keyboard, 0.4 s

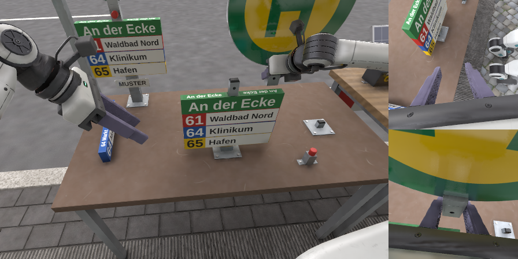R 260 372 651, -5 65 76, 100 -1 8, 39. L -140 337 352, 50 83 24, 46 -1 -89, 54. Base. Camera 664, -1 69 72, 100 2 0

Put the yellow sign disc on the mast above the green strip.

R> a72 r41 s31 x10
